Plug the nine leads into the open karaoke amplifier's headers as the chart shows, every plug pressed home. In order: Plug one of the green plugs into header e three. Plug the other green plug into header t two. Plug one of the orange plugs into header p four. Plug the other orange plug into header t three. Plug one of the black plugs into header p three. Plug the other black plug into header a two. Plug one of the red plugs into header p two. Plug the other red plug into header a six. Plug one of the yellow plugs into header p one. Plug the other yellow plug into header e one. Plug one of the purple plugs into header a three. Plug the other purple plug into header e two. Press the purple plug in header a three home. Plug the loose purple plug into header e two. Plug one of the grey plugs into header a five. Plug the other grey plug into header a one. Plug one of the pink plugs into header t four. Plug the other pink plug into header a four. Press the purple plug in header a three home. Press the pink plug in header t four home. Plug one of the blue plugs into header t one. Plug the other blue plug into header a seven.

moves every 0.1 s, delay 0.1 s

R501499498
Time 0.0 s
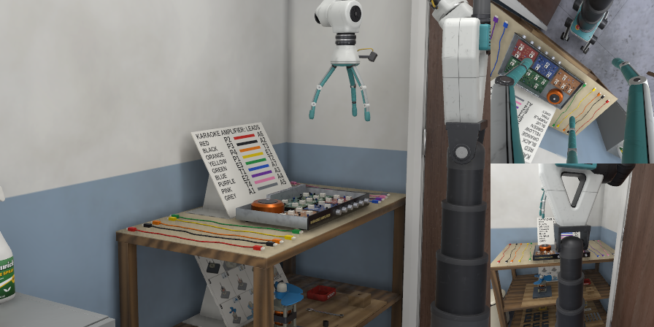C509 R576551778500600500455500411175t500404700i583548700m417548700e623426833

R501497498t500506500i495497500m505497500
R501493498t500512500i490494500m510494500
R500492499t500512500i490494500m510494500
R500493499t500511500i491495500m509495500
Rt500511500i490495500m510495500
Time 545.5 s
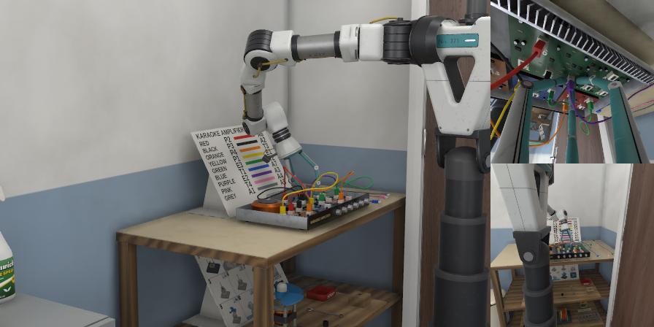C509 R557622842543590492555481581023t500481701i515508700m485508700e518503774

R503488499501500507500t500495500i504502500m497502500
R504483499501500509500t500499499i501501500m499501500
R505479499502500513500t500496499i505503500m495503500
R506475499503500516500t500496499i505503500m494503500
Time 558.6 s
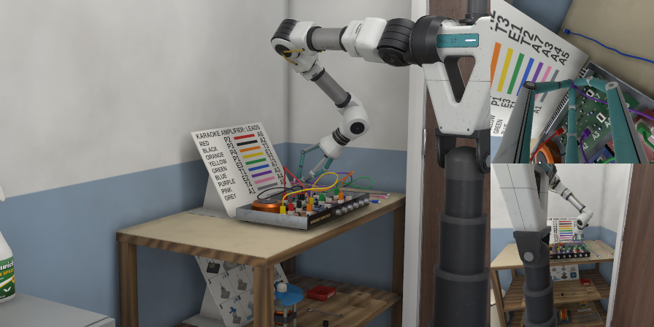C509 R551613867441570540559571461006t500493697i509505699m491505698e540494813

hold
hold
hold
Ri488498496m512498496
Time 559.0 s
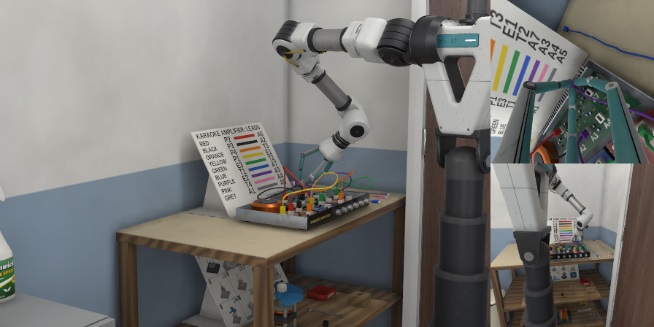C509 R551615866441570539559571461006t500492697i509505699m491505698e541495814

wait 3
Rt500501500
R501499500
hold
hold
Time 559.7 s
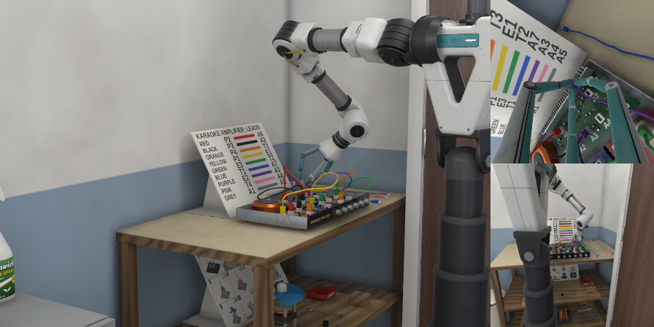C509 R551615866441570539559571461006t500492697i509505699m491505698e541495814

hold
hold
R502499498t500498500i491500497m509500497
R503500497t500497501i493501498m507501498
R503501497t500496501i495501498m505501498
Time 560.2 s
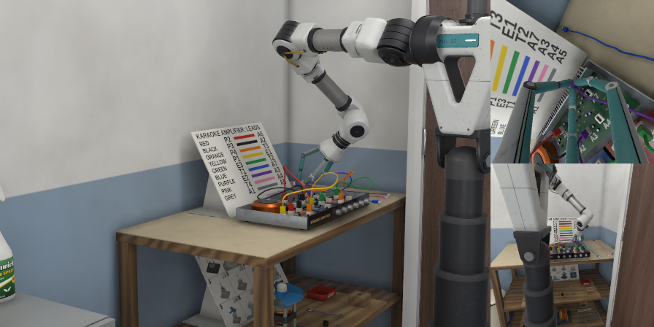C509 R551615866441570539559571461007t500491697i510506699m491505698e541495814

R502502498t500499501i497498499m503498499
R501502499t500499500i497498499m502498499
R501503499500500501500i498498499
Ri498500500m502500500
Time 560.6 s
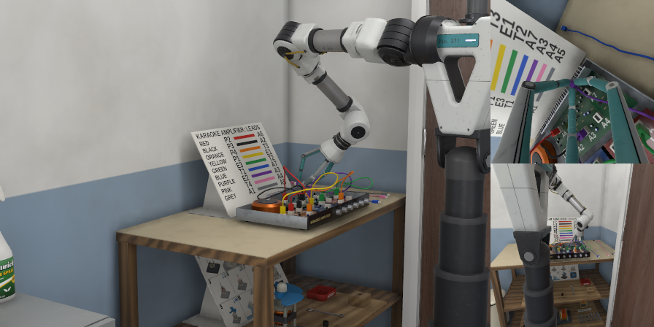C509 R552616866441570539559571461010t500488698i510505698m490505698e542496815

Ri498501500
Rt500501500i499502500
Rm502501500
hold
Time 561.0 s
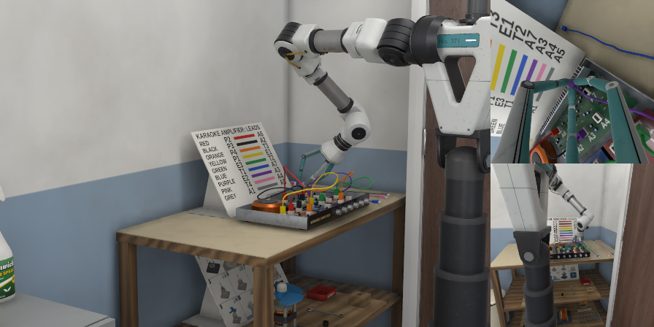C509 R552617866440570539558572461011t500487698i511505699m490505699e542496815

Rt500501500m501501500
hold
hold
R500501499501500502500
R500503499503500503500t500501500i499500500
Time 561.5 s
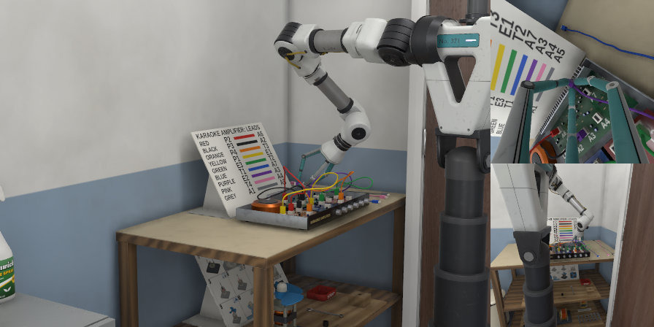C509 R552617866440570539558572461012t500486699i511505699m490505699e542496815

R501505499505500507500m501500500
R502506498506500509500t500499500i501500500m499500500
R502507498507500512500t500499500i501501500m499501500
R502508498508500513500t500501500i500501500
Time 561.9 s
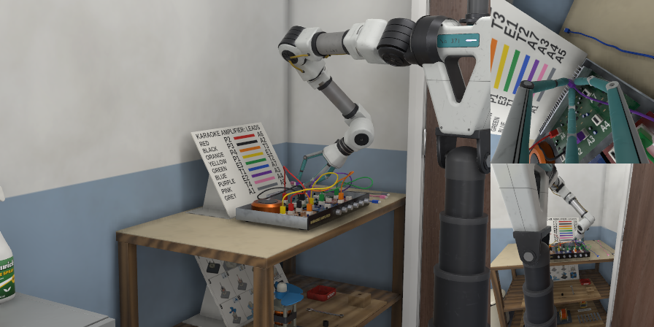C509 R552617866435563543553578465014t500484699i511505699m489505699e546499818

R502508498508500513500t500501500i501501500m499501500
R502508498508500512500t500499500i503502500m497501500
R502507498507500511500t500500499
R501505499506500509500i502501500m498501500
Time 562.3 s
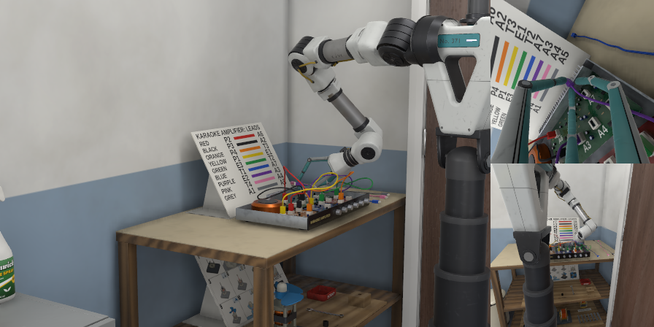C509 R552619866428549548541587473021t500480700i514507699m487506699e554507824

R501503499
Rt500504499
Rt500505499
hold
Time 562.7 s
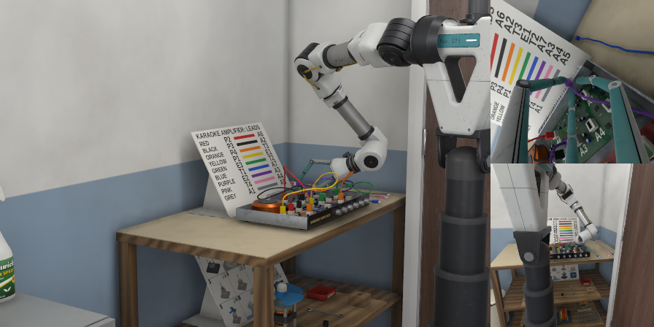C509 R552619866425543550536591477023t500479699i515508699m486507699e559512827

Rt500506499
hold
Rt500507498
Rt500507498
Rt500501500i497499501m503499501
Rt500499501
Ri496498500m504498500
Ri495497500m505497500
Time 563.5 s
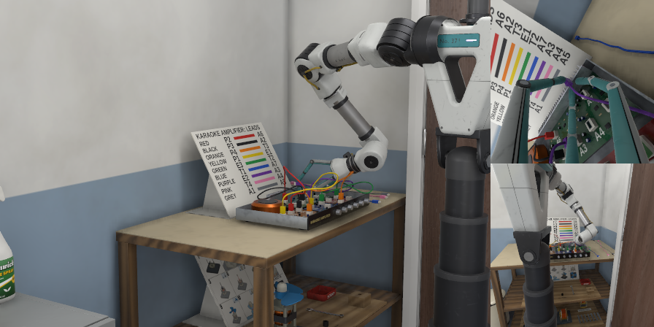C509 R552619866425542550535591477021t500477700i512507700m488507700e559512827

Ri495497500m505497500
Ri496498500m504497500
Ri495497500m505497500
Ri495497500m505497500
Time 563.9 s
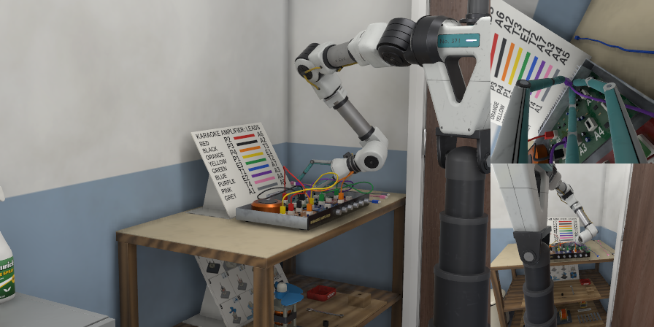C509 R553620866425543550536590476014t500476700i507504700m493505700e559512827

Rt500503499i499499499m501499499
Rt500507498i495496497m505496497
Rt500510497i491494495m509494495
hold
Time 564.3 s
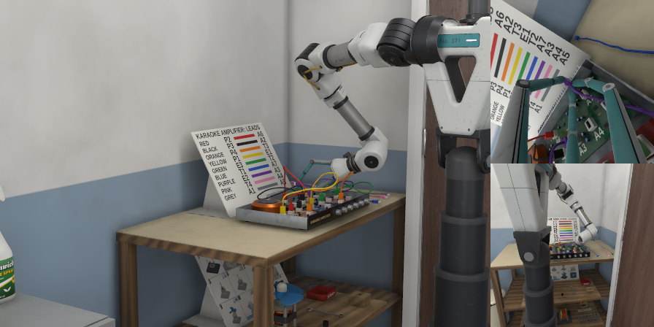C509 R552620866425543550536590477010t500478699i505503699m495503699e559512827

R499498499
R499497499t500510497i490494496m510494496
R499494499t500511497i489493495m511493495
R499492499t500508498i492495497m507495497
R499489499
R500487499i492494497m508494497
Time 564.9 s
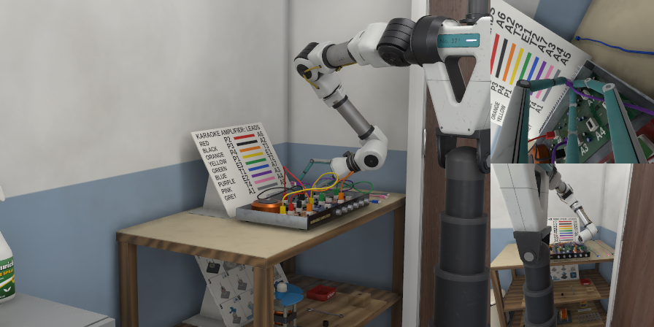C509 R552618866425543550536590476008t500480699i504504699m496504699e558511827

R501484499t500508498i491493496m509493496
R501482498t500509498i489493495m511493495
R501484498i489493495
R501489498
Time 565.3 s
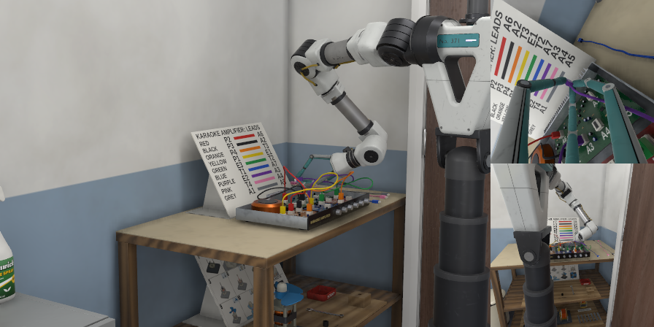C509 R552614866425543550536590476008t500480699i504503699m496503699e556509826

hold
hold
hold
hold
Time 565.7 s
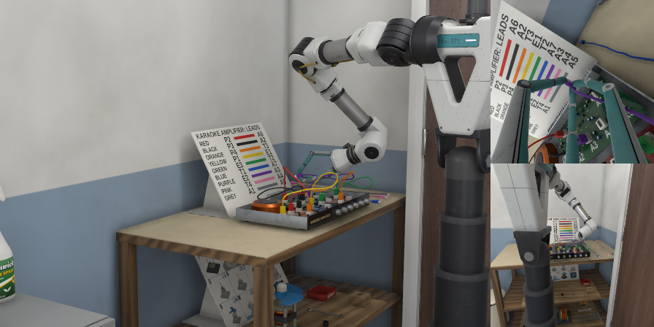C509 R552612866425543550536590476008t500480699i504503699m496503699e555508825

hold
hold
R501497498
R501489497498501497500t500515495i482489491m518489491
R501481494496501492500t500521492i475484486m525484486
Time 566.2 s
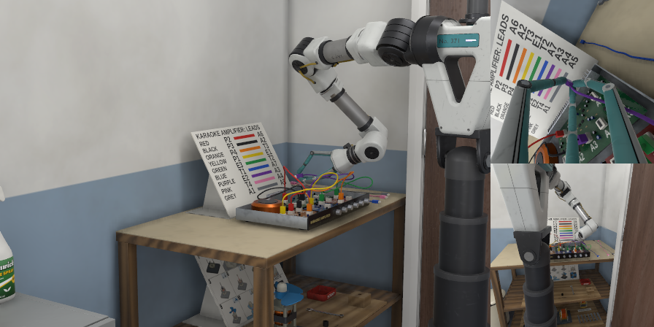C509 R553612866425543550536590476008t500480699i504503699m496503699e555508825

R501474490492501484500t500522492i474484486m526484486
R502473485489501477500t500522492i472483485m527483485
R503472481486502471500t500523492i472483484m528483484
R505473476485503468500
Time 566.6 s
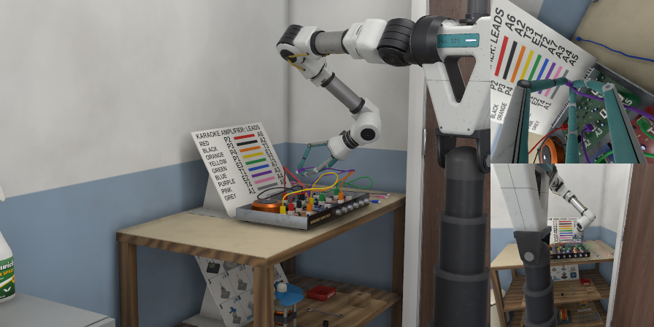C509 R553606862434560546550580468006t500482698i504503698m496503698e544498817

R506475470484503466500
R508477464484503465500
R510480459484503465500
R512482455484503465500
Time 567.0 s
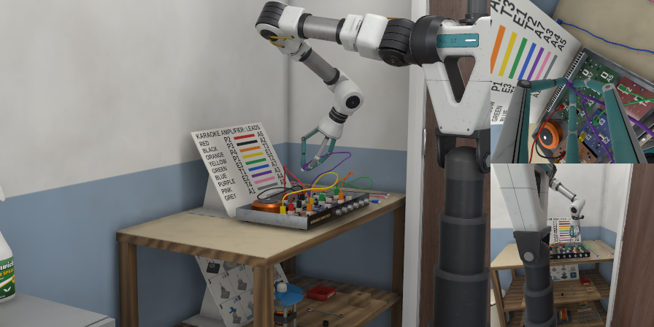C509 R557600852462586533573550454006t500482698i504503698m497503698e528482793

R513486451485503465500e482474425
R513490448485502466500e484488428
R513498444487502468500
R512507442488502471500
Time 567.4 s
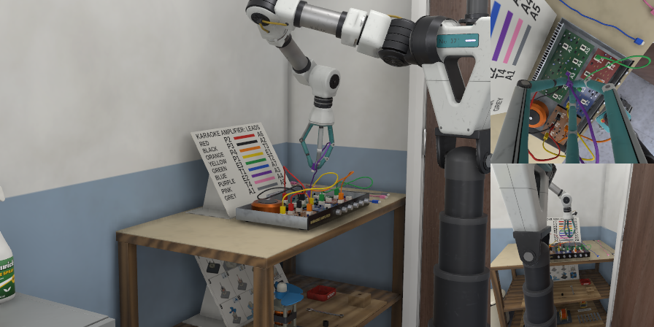C509 R563597834498599517583511446006t500482698i504503698m497503698e520472769

R513523444490502477500
R513536451493501483500
R511544467
R507545482498500495500e495530507
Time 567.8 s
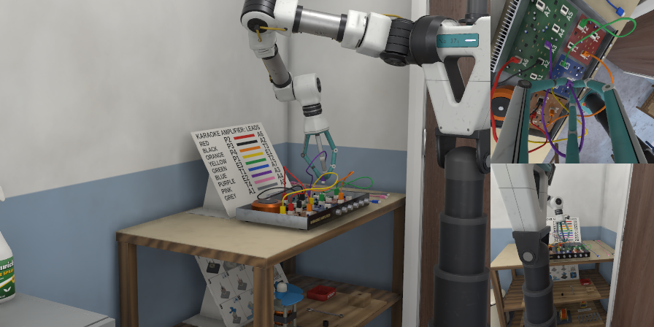C509 R568604816522597507582485444006t500482698i504503698m497503698e516477751

R504538493e497524516
R502529497499500500500e498519515
R502517499e499513511
hold
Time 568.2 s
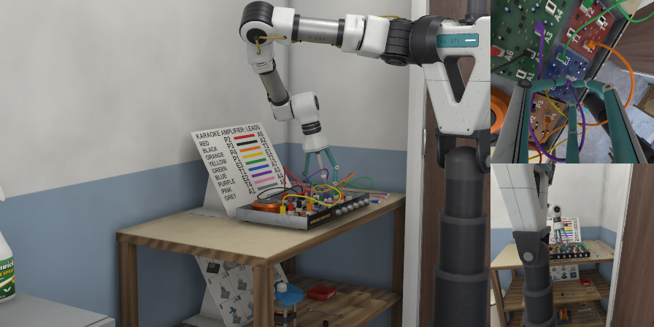C509 R569617813525597505581482445006t500482698i504503698m497503698e515485753

hold
hold
hold
hold
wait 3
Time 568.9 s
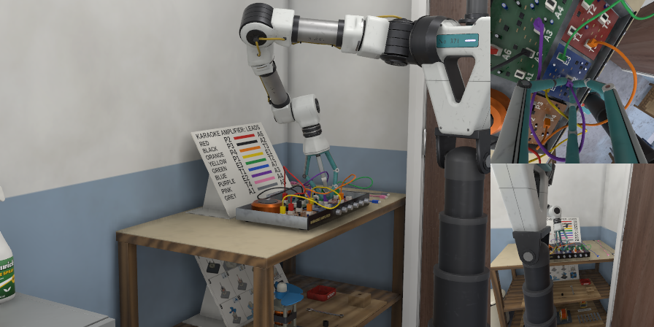C509 R569618813525597505581482445006t500482698i504503698m497503698e515486755

R502499501
hold
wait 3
R505499501498500501500t500529489i465479479m535479479
R507498501497500503500t500530488i464478477m536478477
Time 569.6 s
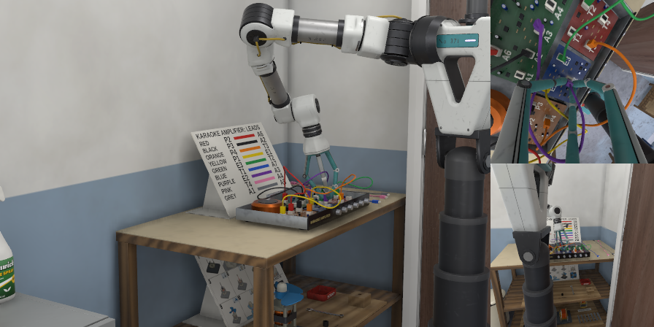C509 R569618813525597505581482445006t500482698i504503698m497503698e515486755

R508498502i463478477
Rm536478477
R503500500t500530488
R501501499
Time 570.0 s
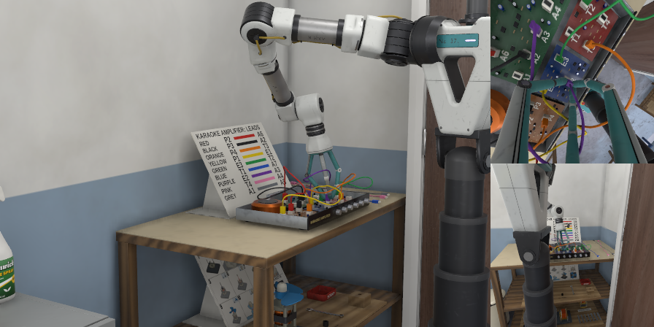C509 R570618814522597503582483445005t500482698i503503698m497503698e515485759

R501502499
R502502500
R502503500
R502505500
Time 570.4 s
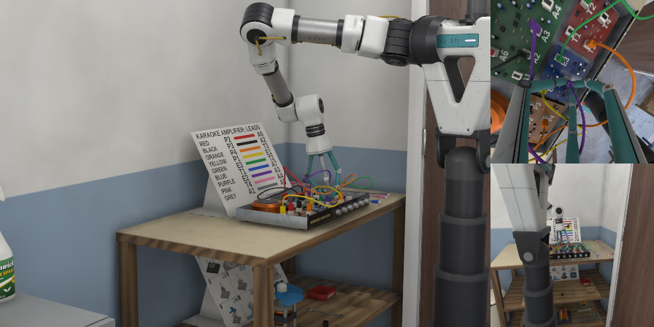C509 R570619814522597503582483445005t500482698i503503698m497503698e515486760

R502506500
R501507499
R501508499
R501509499m536477477
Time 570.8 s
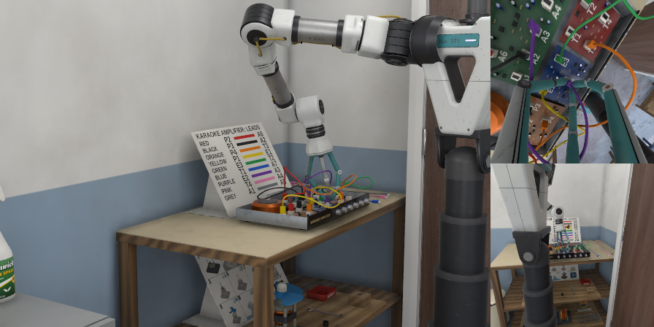C509 R570620814522597503582483445005t500483697i504504698m497504698e515486760

R502509499
R501509499
hold
R501508498
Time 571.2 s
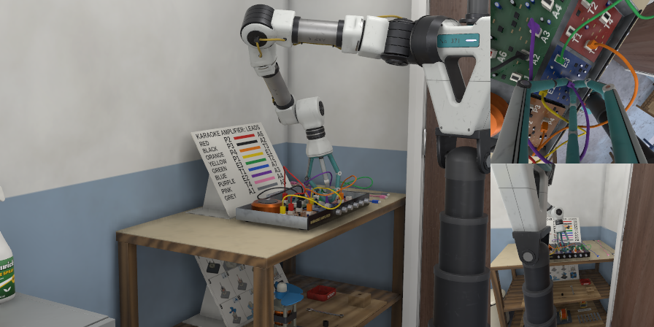C509 R570621814522597503582483445005t500484697i503504698m497504698e515487761

hold
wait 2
R501505497502500498500t500530488i461475475m538475475
R500504496505500497500i461475474m539475474
R499504495507500495500
